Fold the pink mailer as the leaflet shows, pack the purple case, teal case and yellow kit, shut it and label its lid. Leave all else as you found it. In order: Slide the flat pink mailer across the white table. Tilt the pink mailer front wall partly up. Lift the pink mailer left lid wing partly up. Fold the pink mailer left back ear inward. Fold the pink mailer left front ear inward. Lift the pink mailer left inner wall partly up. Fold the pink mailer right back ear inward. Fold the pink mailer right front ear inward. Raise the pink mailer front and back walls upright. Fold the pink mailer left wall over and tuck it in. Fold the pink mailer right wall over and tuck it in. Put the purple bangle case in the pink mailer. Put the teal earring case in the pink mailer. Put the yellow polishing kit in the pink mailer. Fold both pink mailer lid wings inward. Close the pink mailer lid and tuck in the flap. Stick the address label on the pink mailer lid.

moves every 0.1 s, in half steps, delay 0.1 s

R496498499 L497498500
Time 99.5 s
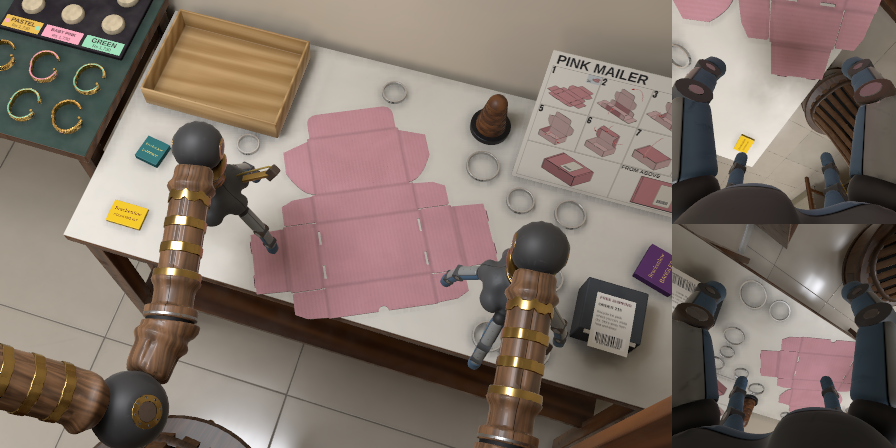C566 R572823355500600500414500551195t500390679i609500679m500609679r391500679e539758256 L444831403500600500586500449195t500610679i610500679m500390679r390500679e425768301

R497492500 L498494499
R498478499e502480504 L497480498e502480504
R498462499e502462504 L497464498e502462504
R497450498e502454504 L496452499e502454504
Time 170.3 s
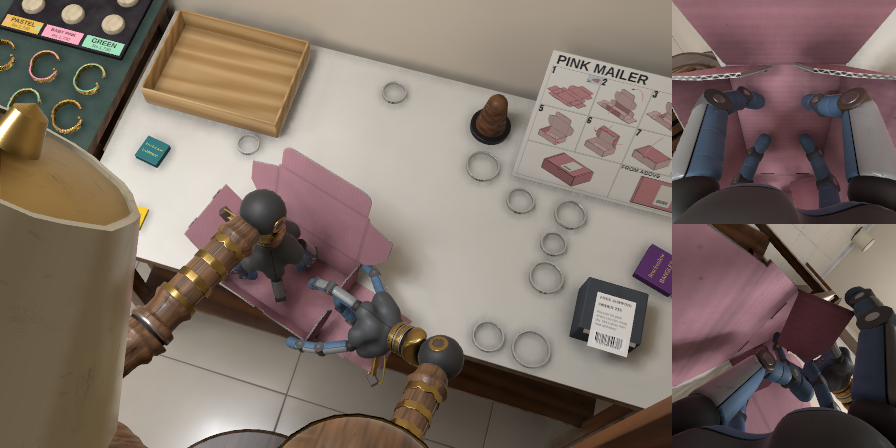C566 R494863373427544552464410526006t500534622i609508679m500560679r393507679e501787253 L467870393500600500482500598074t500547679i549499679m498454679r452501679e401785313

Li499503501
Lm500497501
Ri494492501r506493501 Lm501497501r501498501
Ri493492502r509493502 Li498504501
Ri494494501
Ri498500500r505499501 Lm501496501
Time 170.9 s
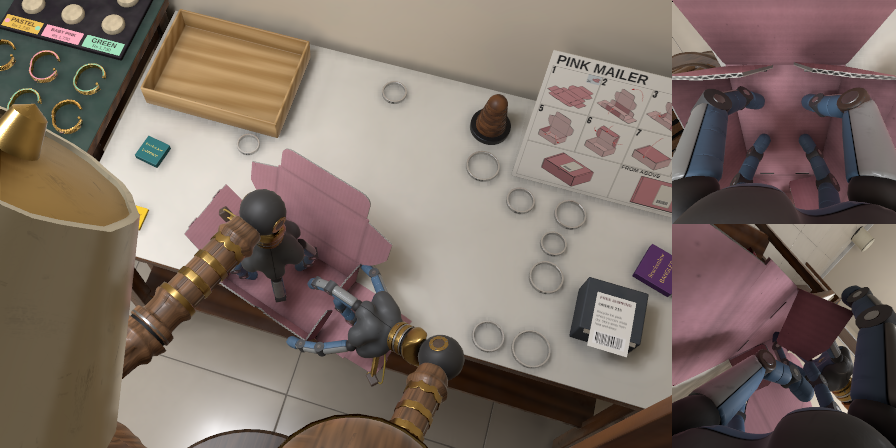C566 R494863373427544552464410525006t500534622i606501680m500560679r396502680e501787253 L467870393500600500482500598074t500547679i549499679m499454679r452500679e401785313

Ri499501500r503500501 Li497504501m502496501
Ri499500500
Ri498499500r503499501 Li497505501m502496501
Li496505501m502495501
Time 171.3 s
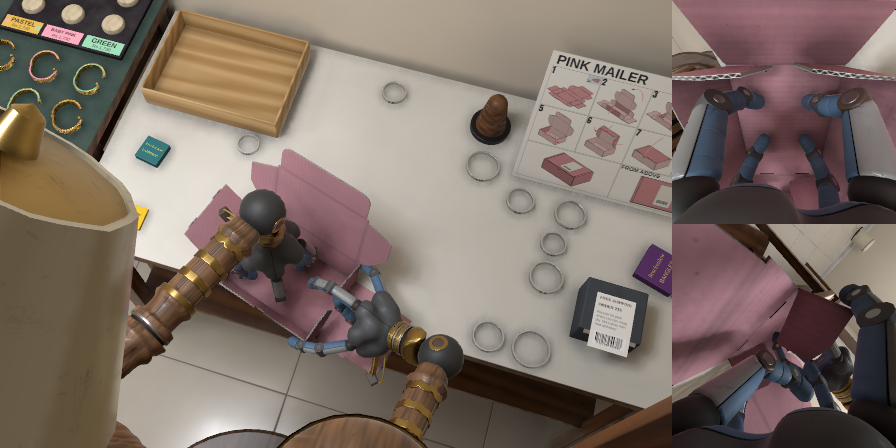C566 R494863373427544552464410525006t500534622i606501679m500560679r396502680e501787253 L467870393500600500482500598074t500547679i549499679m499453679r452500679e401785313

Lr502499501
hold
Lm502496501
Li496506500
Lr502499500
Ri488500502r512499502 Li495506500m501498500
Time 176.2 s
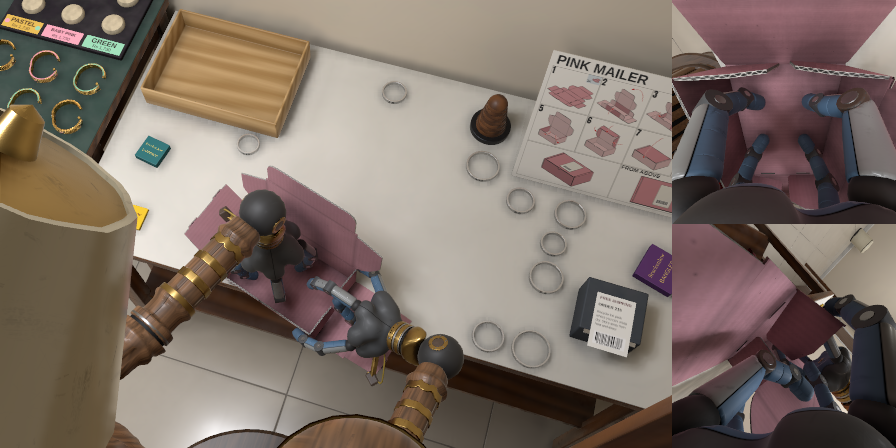C566 R493863373427544552464410525006t500534622i584502681m500560679r408501680e501787253 L467870392500600500483500599076t500548679i548499679m500452679r453499679e401785313

hold
hold
hold
Lt500499499i505503502
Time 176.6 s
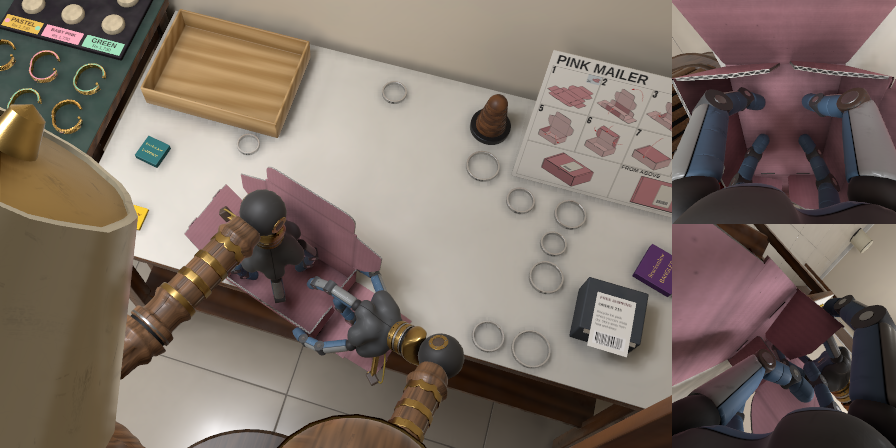C566 R493863373427544552464410525005t500535621i584501682m500560679r409501680e501787254 L467870392500600500483500599076t500548679i548499679m500452679r452500679e401785313

Lr499501501
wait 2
Ri492499499r510499500
Ri491498499r515499501 Lt500501500i505503502r500500501
Lm497501500
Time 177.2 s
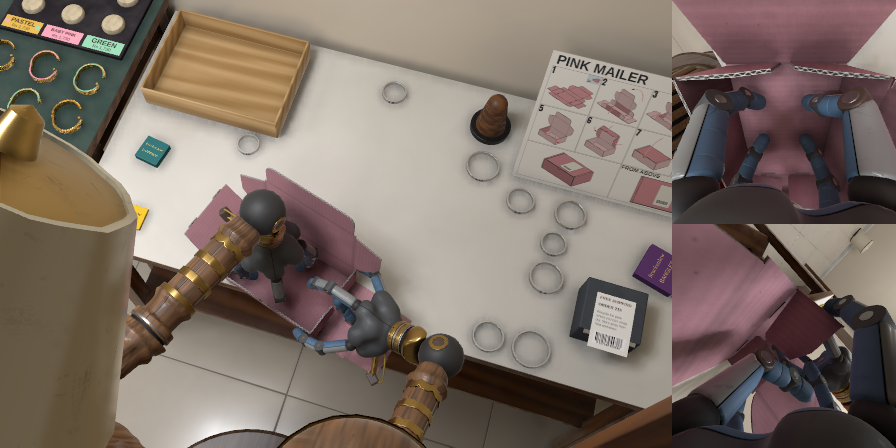C566 R493863373427544552464410525005t500535621i584502681m500560679r410501679e501787254 L467870392500600500483500599074t500547678i548500679m500453679r452500679e401785313

Ri490498500r512498501
hold
Ri489498501 Lr500500501
Lm498500500
hold
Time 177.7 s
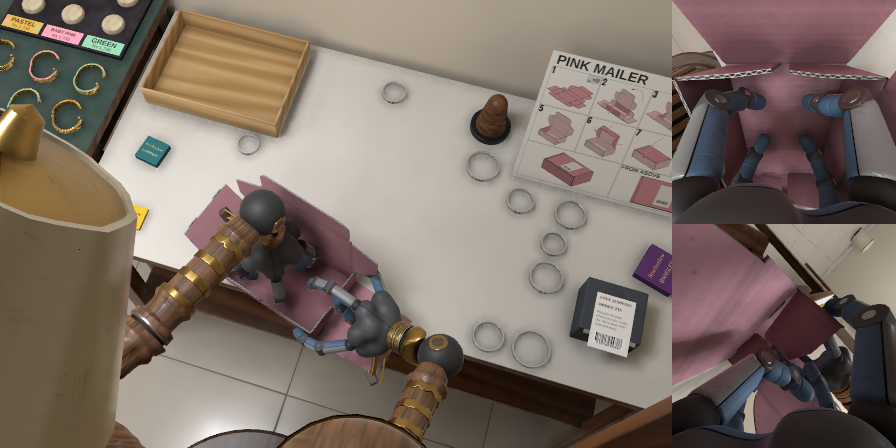C566 R493863373427544552464410525005t500535621i583501681m500560679r412501680e501787253 L467870392500600500483500599075t500548678i548499679m499453679r452500679e401785313

hold
Lr500500501
Li505504502m499499500
Lm499499501
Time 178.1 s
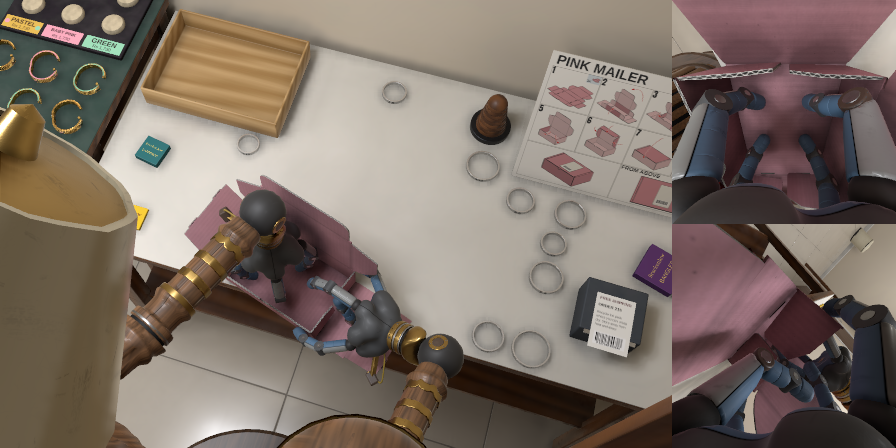C566 R493863373427544552464410525006t500534621i583501681m500560679r412501680e501787253 L467870392500600500483500598075t500548678i548499679m499453678r452500679e401785313

hold
R501500502 Lm500499501
R504500505
R505500506 Lm500498501
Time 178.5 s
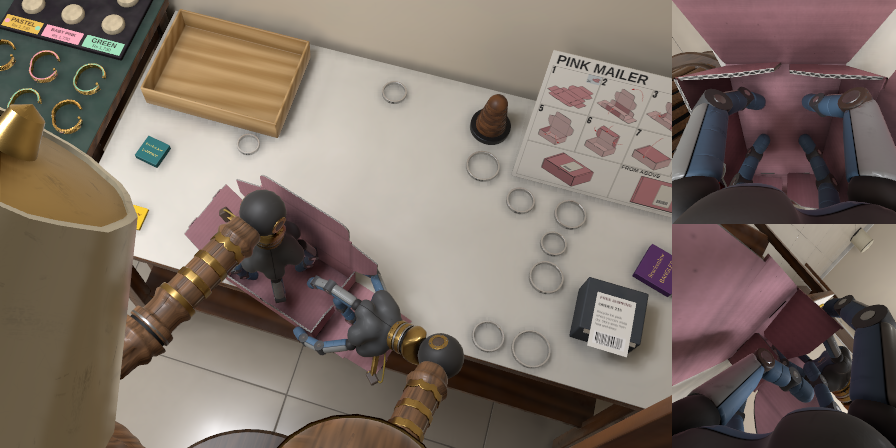C566 R494863373427544552464410525005t500535621i583502681m500560679r414501680e501787254 L467870392500600500483500598075t500548678i548499679m499453679r452500679e401785313

R505500506 L495514497i505505502
L493478495
L490436490
L478408479511498494500i498499500m501500500
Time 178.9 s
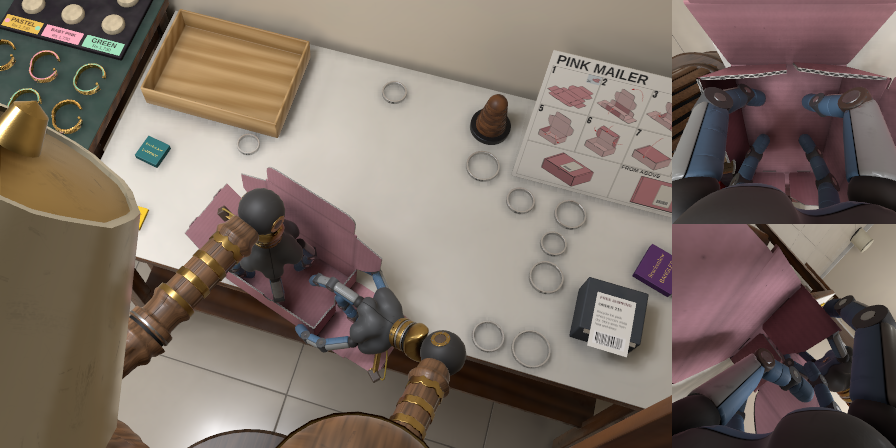C566 R494863374427544552464410526006t500534621i583502681m500560679r415501680e502787255 L466863392500600500483500598076t500548678i552504680m499452679r452500680e399786311

L462412464519496488500i496496499
R499500498500498500500 L439434459524492486500r501500499
R500500500500494500500 L426454464532486485500
R502500503502490499500 L420466469536480484500i498499499
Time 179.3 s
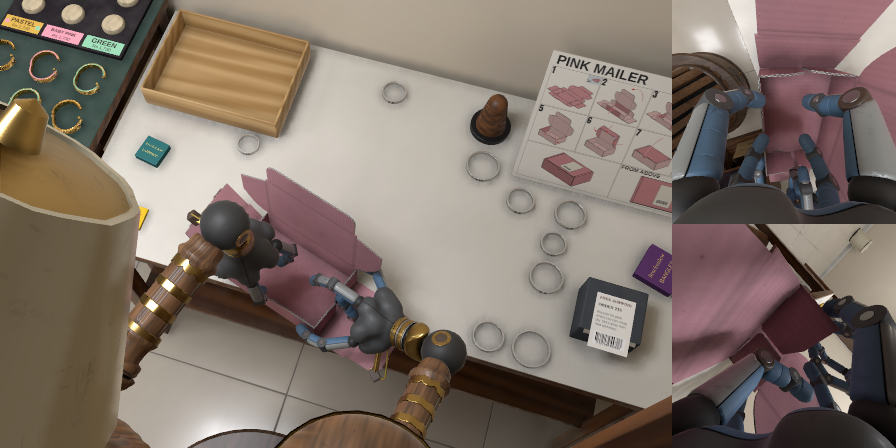C566 R495863374425544550464410524005t500535621i582501681m500560679r415500680e502787256 L453847385511597523474481595076t500548678i549500679m500452679r453500679e385787289

R502500503502488499500 L419466472537478486500
R504502505500486500500 L419464475539476487500
R504502505499484498500 L417464479540474489500
R505500506499484498500 L418472483542476492500
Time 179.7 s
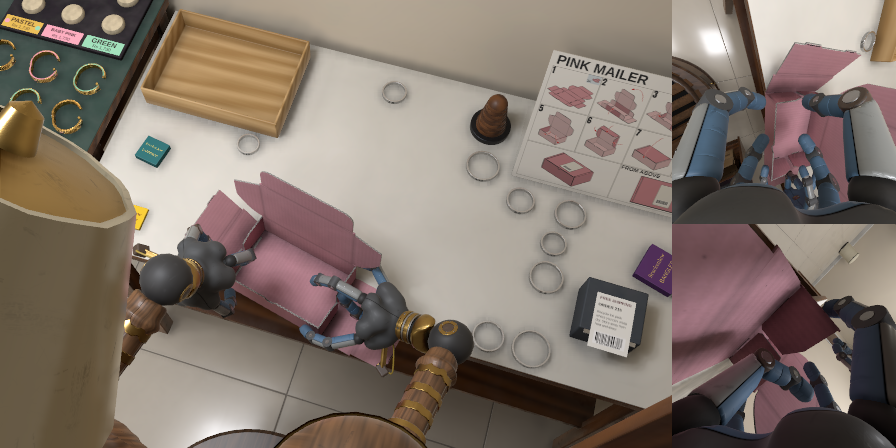C566 R495863375421544542461410520006t500534621i582502681m500560679r415500680e505787263 L435840381512585551456459580076t500548678i548500679m500452679r453500679e370781262

R505500506500482500500 L422488488544482498500
R503500508500482500500 L425502493542492502500
R502500506499484498500 L427514494539500507500
R501500504499486498500 L423522497534506511500
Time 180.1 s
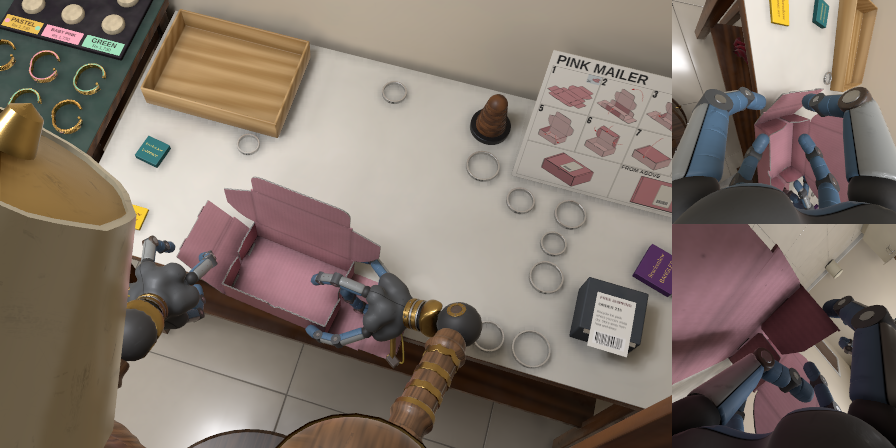C566 R496863376416544533459410516005t500535621i582502681m500560679r415500680e509786271 L421840381508570571454439564076t500548678i548500679m500452679r453500679e361771244

R501500504500488500500 L421528496530510515500
R500500503500492500500 L435524495523510513500
R500500500 L468512495
L490502497503502500500
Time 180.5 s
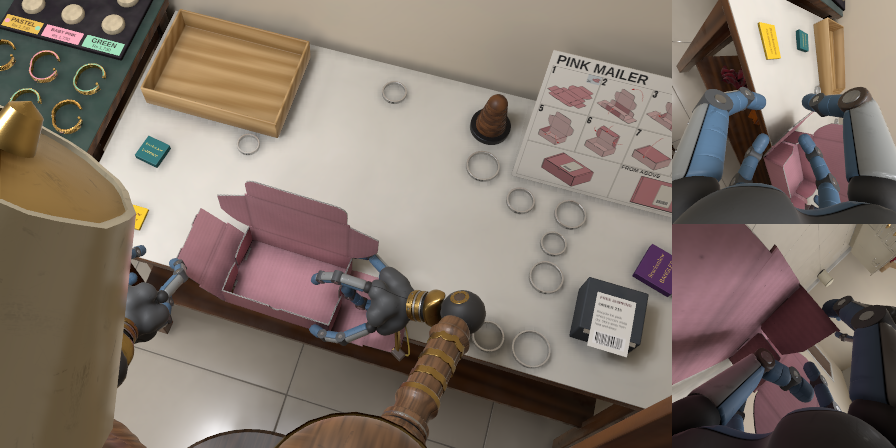C566 R496863377415543529459410514005t500535621i581501681m500560679r415500680e511786276 L408844381508558581463426557076t500548678i548500679m500452679r453500679e358766237

R500500500502498499500
hold
hold
hold
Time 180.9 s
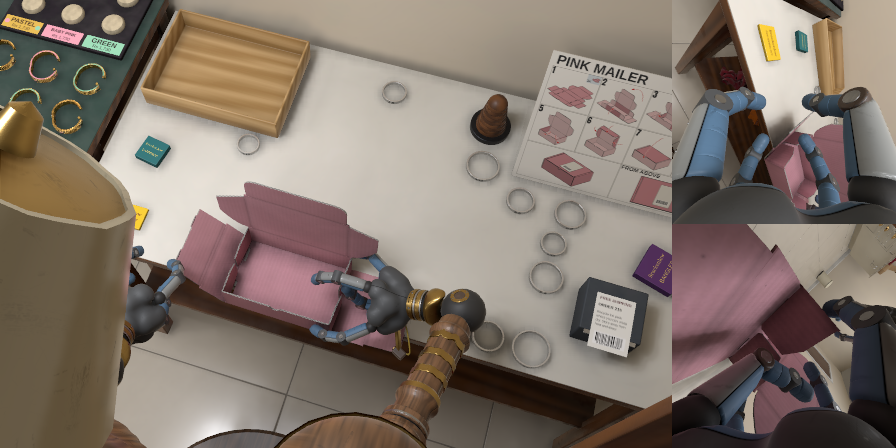C566 R496863377415544528458410513006t500534621i581502681m500560679r415500680e511786276 L408844381508558581463427557076t500548678i548500679m500452679r453500679e358766237

hold
L502500499
hold
R499500498500500500500
L500498500
hold
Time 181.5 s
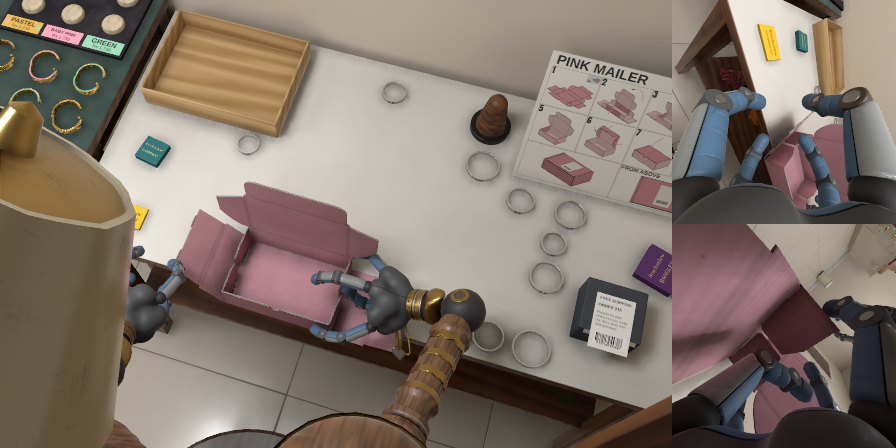C566 R496863377415544528458410514005t500535621i581502681m500560679r415500680e511786276 L408844381508558581463427557076t500548678i548500679m500452679r453500679e358766238

Rr506500499
Rr507500499
Rr508500499
Rr511500500
Ri491498500r515500500
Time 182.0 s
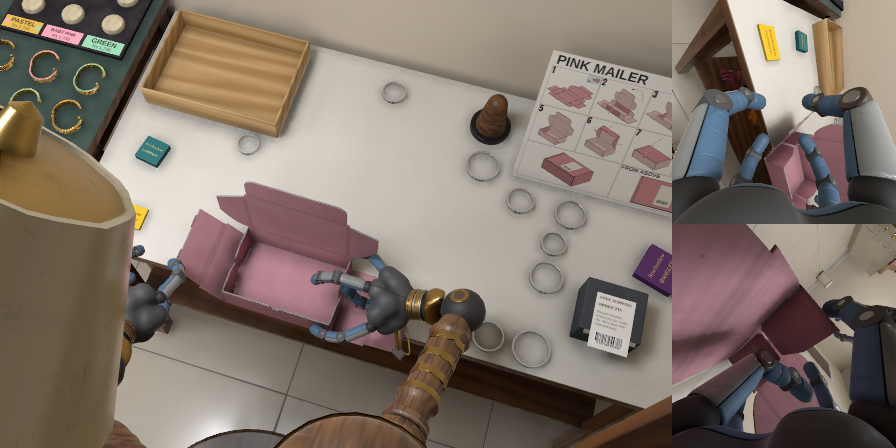C566 R496863377414544528459410514005t500535621i581502681m500560679r415500679e511786276 L408844381508558581463427557076t500548678i548500679m500452679r453500679e358766238

Rr518500500
hold
hold
hold
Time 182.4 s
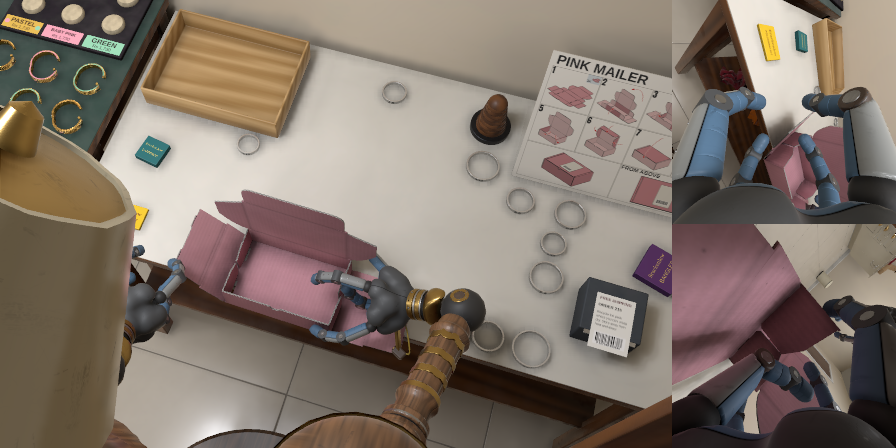C566 R496863377415544528458410514006t500534621i582502681m500560679r419501679e511786276 L408844381508558581463427557076t500548678i548500679m500452679r453500679e358766238

hold
Ri499500500r491500500
Ri499500500r488500499
Ri499500500r487500499
Ri498500500r493500499
Rr505501501
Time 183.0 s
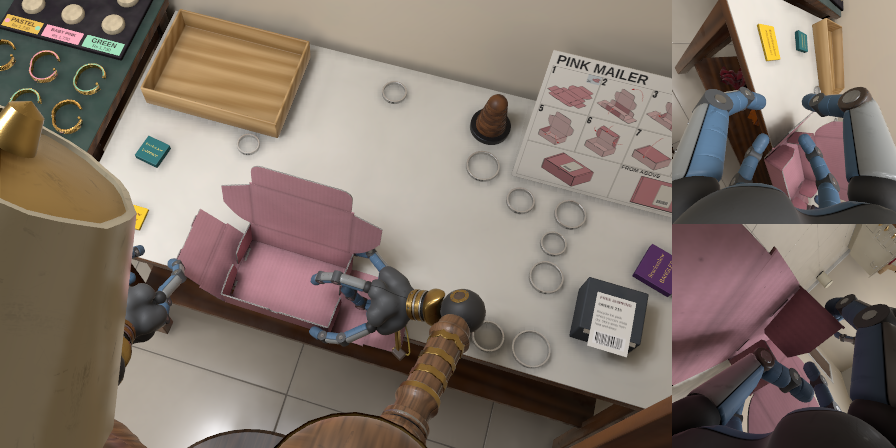C566 R496863377414544528458410514006t500534621i586502680m500560679r402500677e511786276 L408844381508558581463427557076t500548678i548500679m500452679r453500679e358766238

Rr517501502
hold
hold
hold
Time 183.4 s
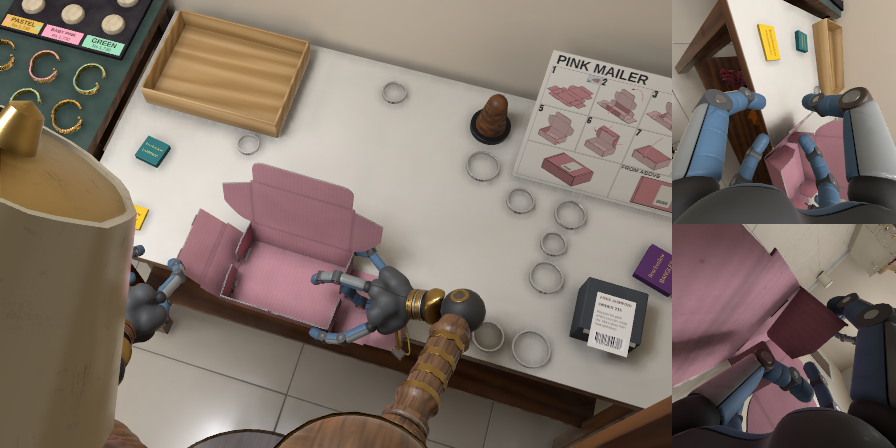C566 R496863377415544528458410514006t500534621i588502680m500560679r411500678e511786276 L408844381508558581463427557076t500548678i548500679m500452679r453500679e358766238

hold
hold
Ri494497499
Ri494495499
Ri493494499
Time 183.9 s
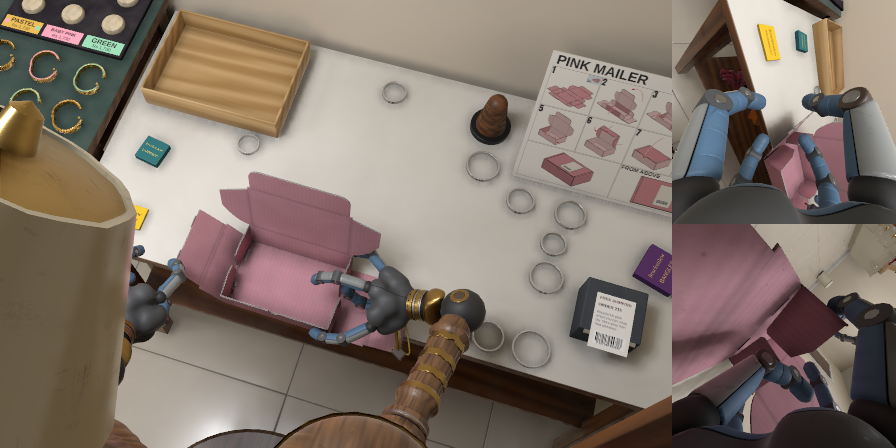C566 R496863377415544528458410514005t500535621i588501679m500560679r412500678e511786276 L408844381508558581463427557076t500548678i548500679m500452679r453500679e358766238

Ri490494500
Ri486496500
Ri483498501
hold
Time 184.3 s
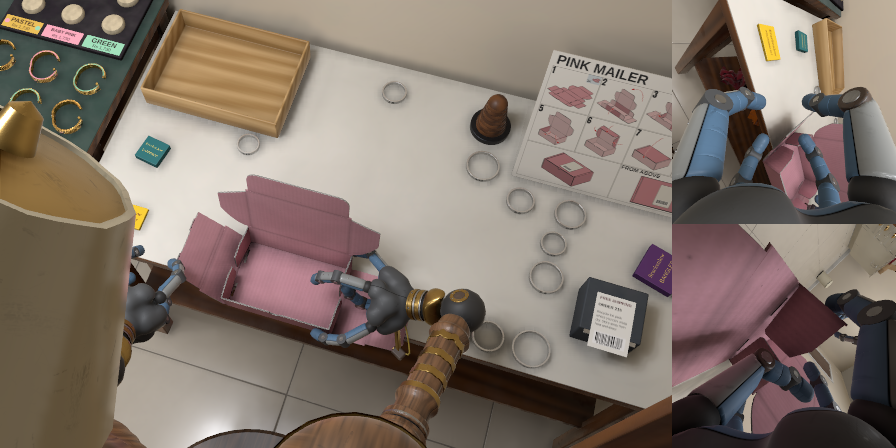C566 R496863377414544528459410514005t500535621i584497678m500560679r412501678e511786276 L408844381508558581463427557076t500548678i548500679m500452679r453500679e358766238

hold
hold
hold
Lt500489500i510500500m500510500r509500501
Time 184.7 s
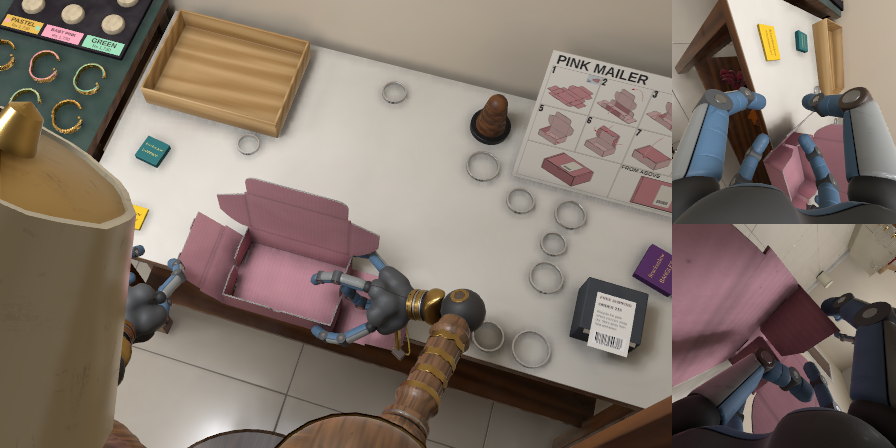C566 R496863377414544528459410514006t500534621i581498679m500560679r412501678e511786276 L408844381508558581463427557076t500548678i548500679m500452679r453500679e358766238

Lt500489503
Lt500486501m500510500r509500500
Lt500477493m500507499r507500499
Lt500472486
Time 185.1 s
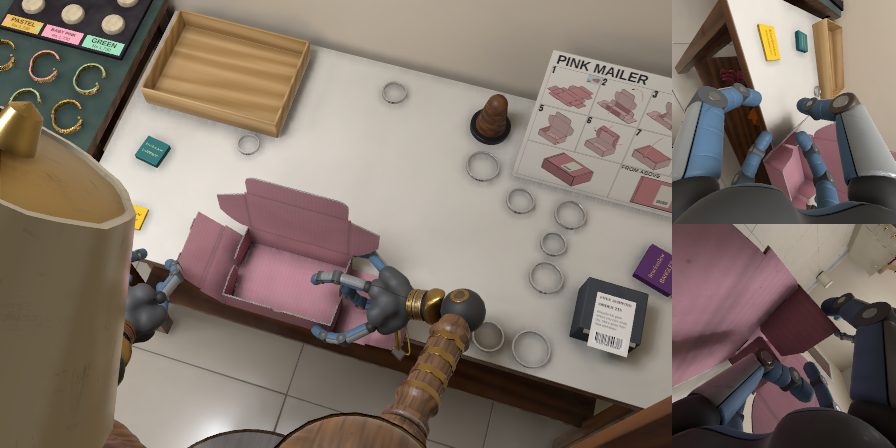C566 R496863377414544528459410514005t500535621i581498679m500560679r412501678e511786276 L408844381508558581463427557049t500531679i557500679m500462679r462500679e358766238

Lt500473486
Lt500478487
Lt500481488m500501500
Lt500482488
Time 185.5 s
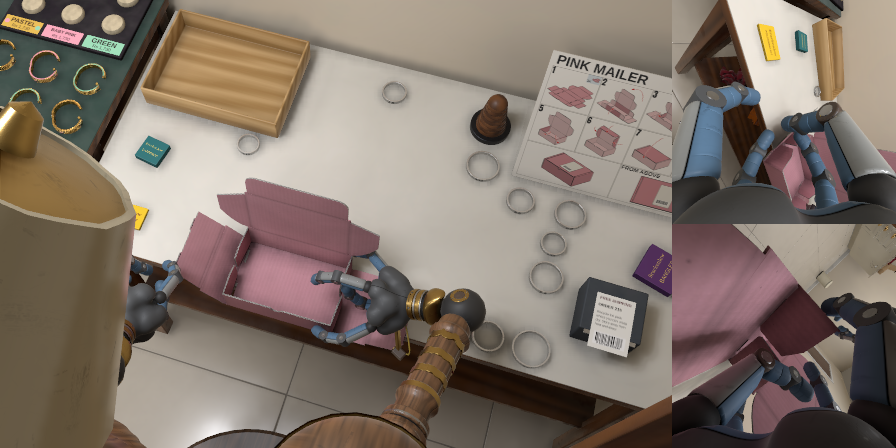C566 R496863377414544528459410514006t500534621i581498679m500560679r412501678e511786276 L408844381508558581463427557018t500502663i557500679m500465679r465500679e358766238

Lt500483487
Lt500483482
Lt500482477
L501500502t500484478
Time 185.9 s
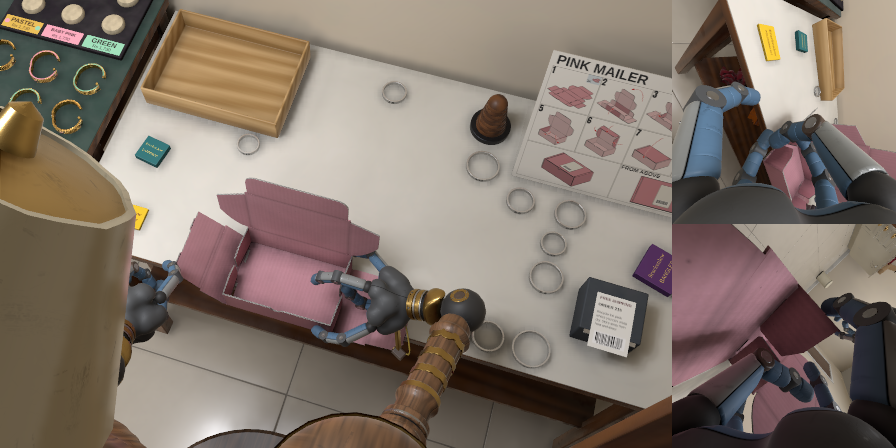C566 R496863377414544528459410514005t500535621i581498679m500560679r412501678e511786276 L408844381508558581463427557000t500480645i557500679m500465679r465500679e358766238

L511508524t500490483
L522514547t500495489
L531508549499498498500t500498492
L535496538496494495500
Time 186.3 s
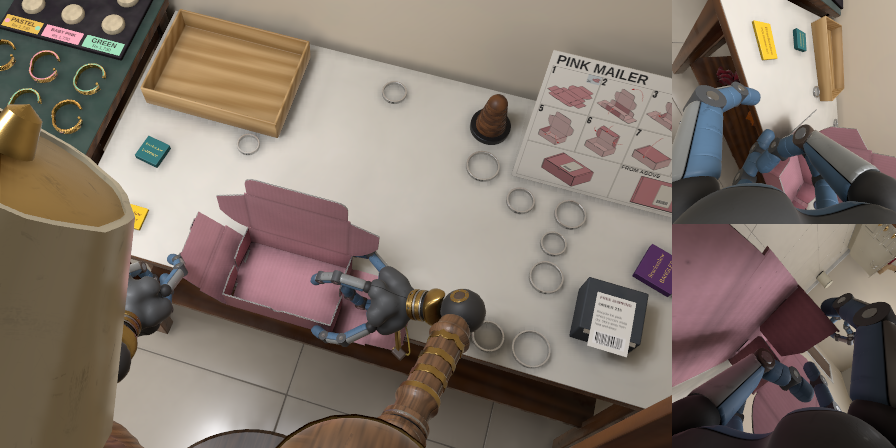C566 R496863377414544528458410514006t500534621i581498679m500560679r412501678e511786276 L411846388508558581463426557000t500467624i558500679m500465679r465500679e360772245

L542480518491492492500
L546470500487492487500t500499500e514512517
L547470491482492481500t500500501
L548474493478494479500m499500500
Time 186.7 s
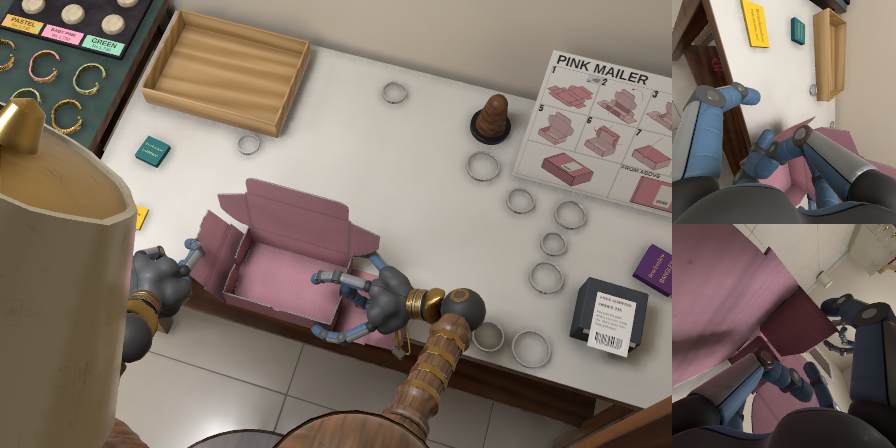C566 R496863377414544528459410514006t500534621i580498679m500560679r412501678e511786276 L421842391508564577454434559000t500466621i558500679m501465679r465500679e363775250

L553480494472498481500t500500501m498500501
L556486497470502485500
L553494499469506489500m498500501
L548500500465510492500m498500500
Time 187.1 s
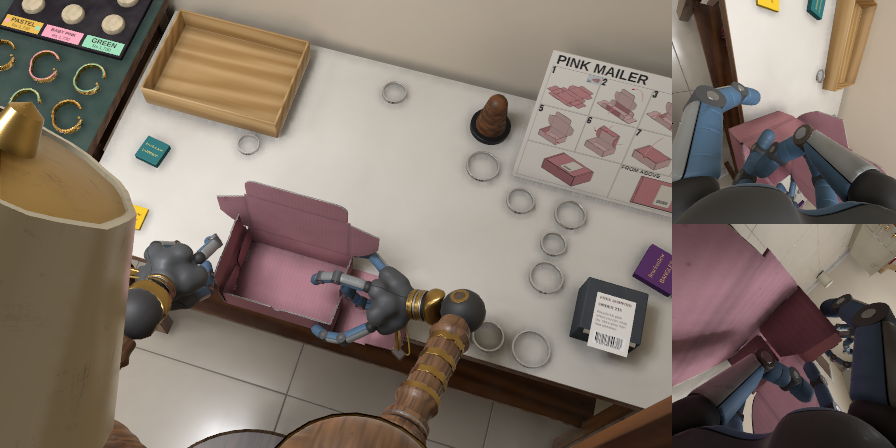C566 R496863377415544528459410514005t500535621i580498679m500560679r412501678e511786276 L433839390516576563446454570000t500465622i558500679m500465680r465500679e365779260

L544506501465512492500m499500499
L540510502465512492500
L534516504465510492500m500498499
L527520505464508490500m499495500
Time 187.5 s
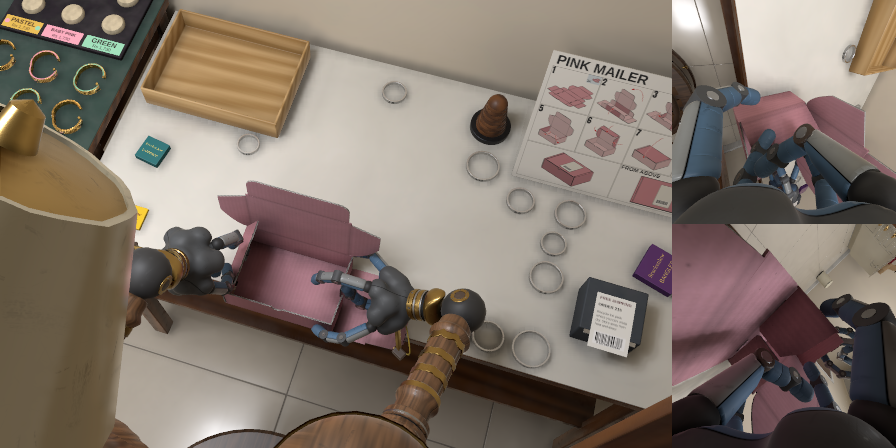C566 R496863377414544528459410514006t500534621i579498679m500560679r412501678e511786276 L442841390526588540450476584000t500465622i558500679m500468678r465500679e372784274

L524524504466506489500m499493501
L521526504466506489500m498491502
L519532505466506489500m498490504
L519538505465506492500m498493504
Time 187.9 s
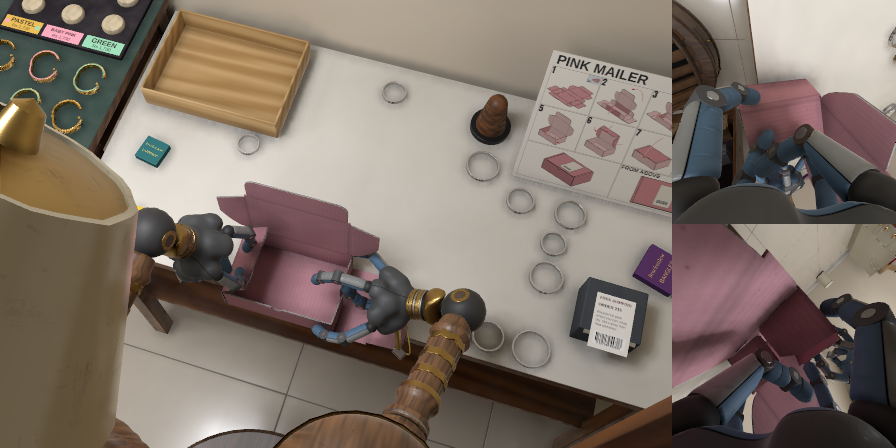C566 R496863377414544528458410514005t500535621i579498679m500560679r412501678e511786276 L448847390535593515454503589000t500465622i558500679m500465677r465500679e381787287

L517544505466506496500m498497503
L515550503470506501500m498501502
L508550501486504514500m499505501
L502546499501502527500m501508499
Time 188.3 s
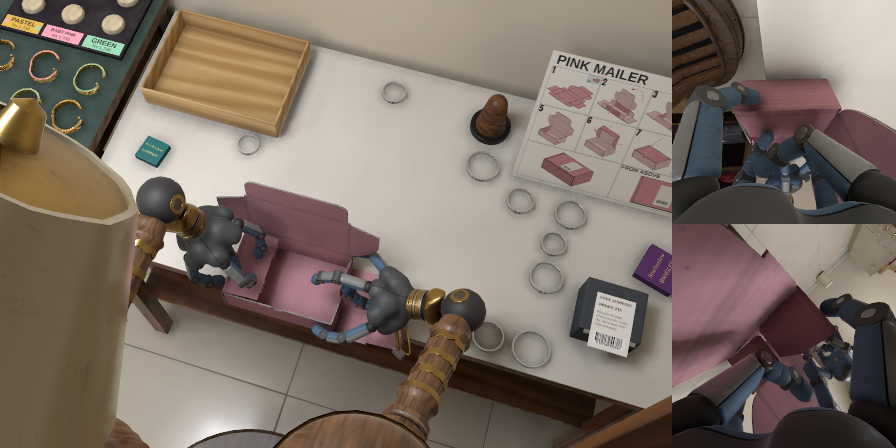C566 R496863377414544528458410514006t500534621i579498679m500560679r412501678e511786276 L451858391534594491458524588000t500466622i558500679m498463681r465500679e389787300

L494536499509500534500m503510497
L486524501510498535500m506508496r501500501
L481512505513498536500m507504496r501500500
L479506506512500534500m508499497
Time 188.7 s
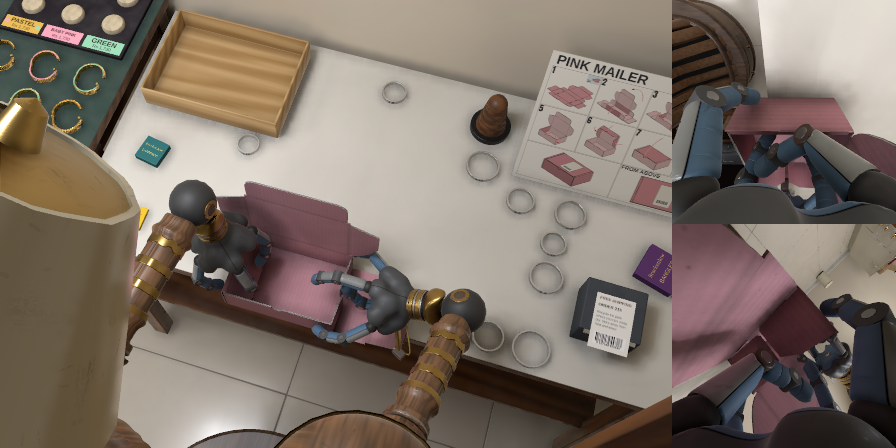C566 R496863377414544528459410514005t500535621i579498679m500560679r412501678e511786276 L449864391513599496454509588000t500465622i558500679m499468679r465500679e391787302

L485500504506500521500m507496498
L493498501503500508500m505495499
Lm504497500r499501500
Lm502501501
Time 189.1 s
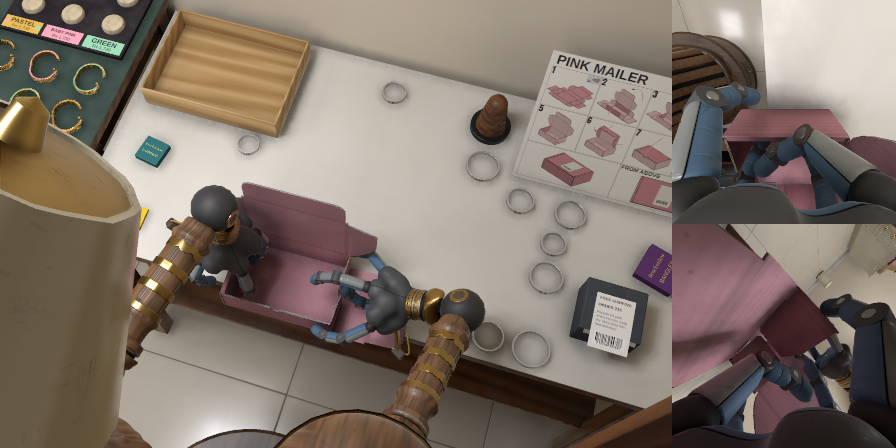C566 R496863377414544528459410514006t500534621i580498679m500560679r412502678e511786276 L447865392500600501453499588000t500465622i558500679m502462677r466499679e392787303

Li489500500m499506501r499503500
Li493500502m497508501r500504500
L499500498i493500502m496508501r501504500
Li493500502m496509500r502504500
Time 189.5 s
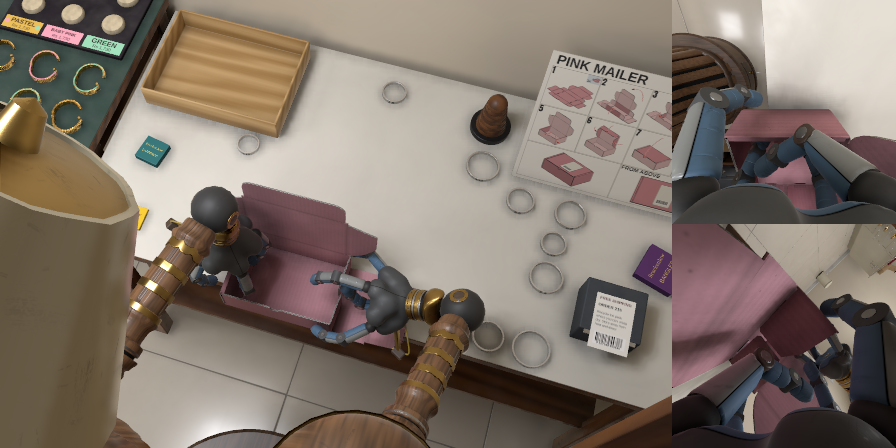C566 R496863377414544528459410514006t500534621i579498679m500560679r412502678e511786276 L447865392500600501453499588000t500465622i551500680m499465680r464501679e392787303

Li493500502m498508499r504503500
Li492500502m501505497r505502499
Li492500501m505498498r507501498
hold
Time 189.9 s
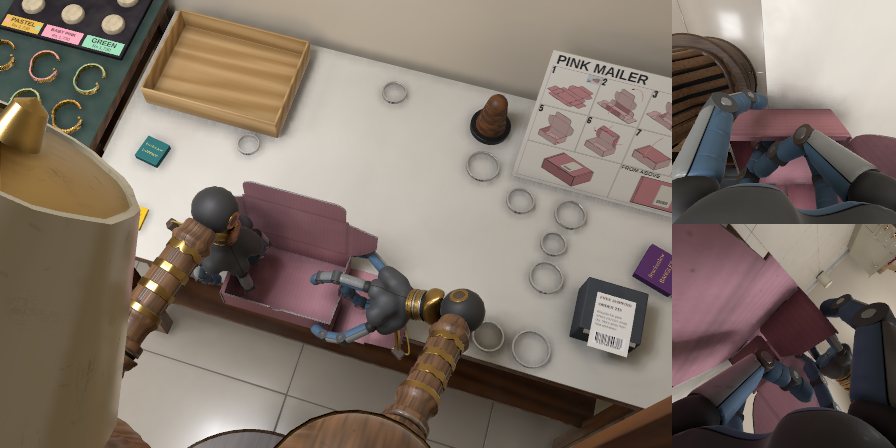C566 R496863377414544528459410514005t500535621i579498679m500560679r412501678e511786276 L447865392500600501453499588000t500465622i544500683m497469680r465501680e392787303

hold
hold
hold
hold
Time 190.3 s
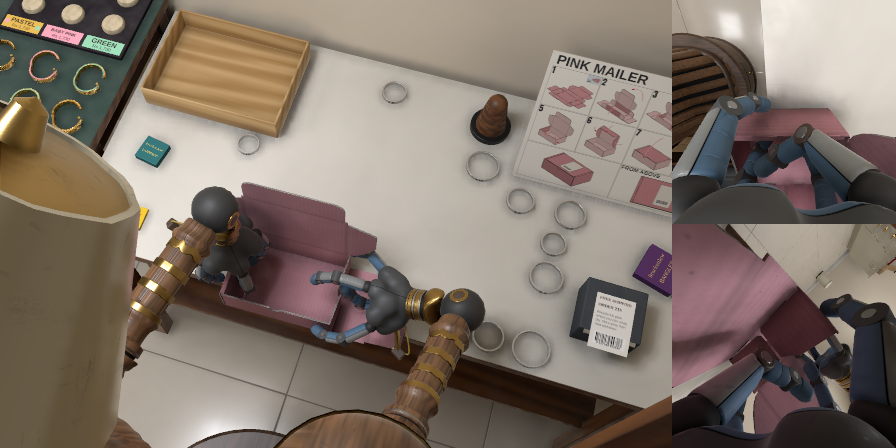C566 R496863377414544528459410514006t500534621i579498679m500560679r412502678e511786276 L447865392500600501453499588000t500465622i539500682m500466679r467500679e392787303

hold
R522494493500500497500
R544490485499498496500
R555484479500498490500
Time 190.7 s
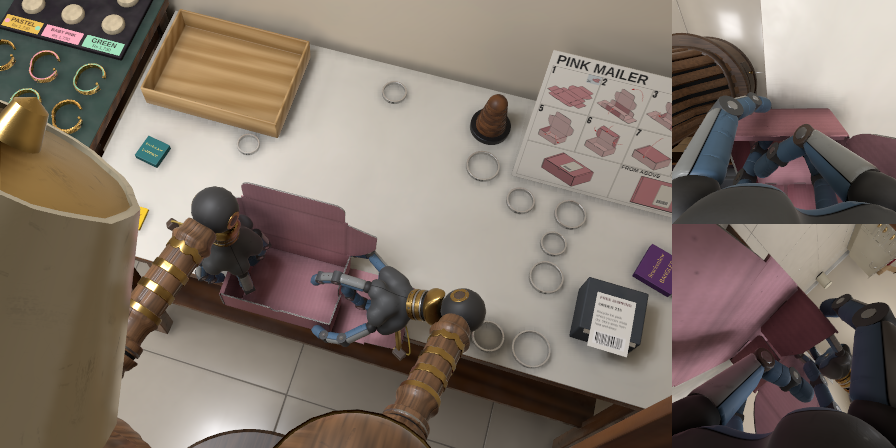C566 R500862376415545527457411514005t500535621i579497679m500560679r412502678e512786276 L447865392500600501453499588000t500465622i539500682m500466679r467500679e392787303

R553480476502502486500
R539470469501508479500i507504499 Li490500499m499499500r496499501
R523462464503512472500 Li491500500r493498501
R512466470505512473500 Lm499498501r489497502
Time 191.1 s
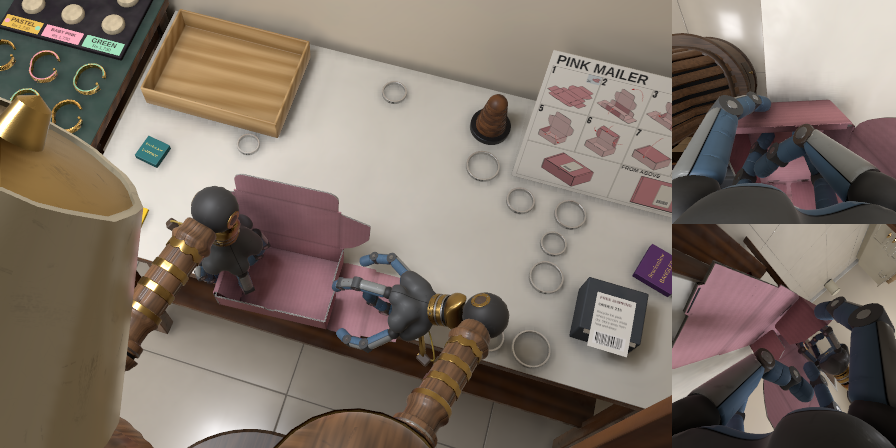C566 R509858371422555530446417515006t500534621i576498679m500560679r419501679e507787264 L446865392500600501453499588000t500466622i538501683m499466679r468501678e392787303

R503482485i504501500 Lr497499501
Lm503500501r501500500
Lm505501500r504501499
Lm507502500
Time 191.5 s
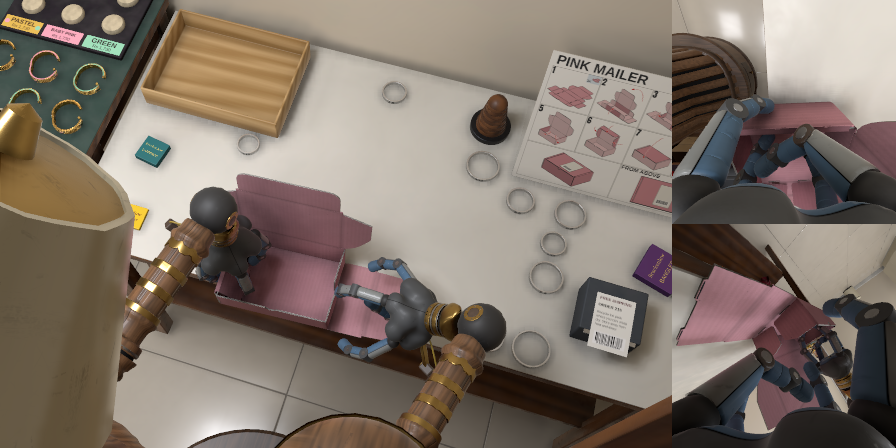C566 R511855368429562534440422516005t500535621i582500679m500560679r419501679e504787260 L446865392500600501453499588000t500465622i534501684m499464680r463499680e392787303

hold
hold
hold
hold
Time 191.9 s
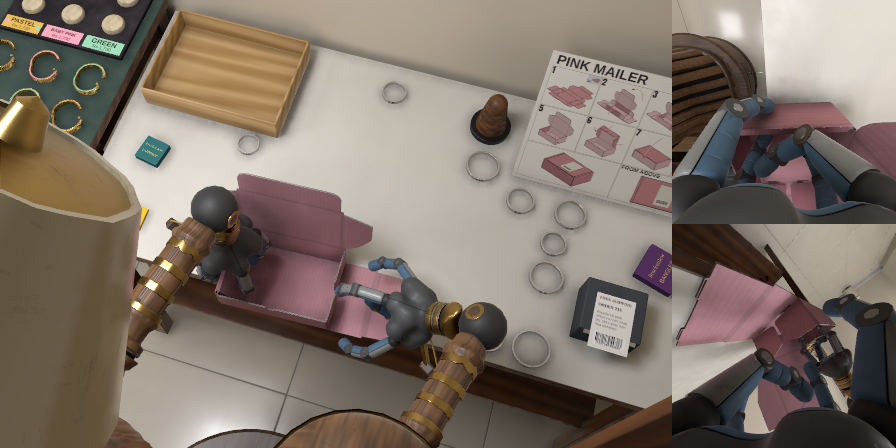C566 R511855368429561534440421516005t500535621i582500679m500560679r419501679e504787260 L446865392500600501453499588000t500465622i534502684m502464680r465500679e392787303

R496480485504500479500
R493462475508498458500
R483464478511488453500
R475476491511476459500
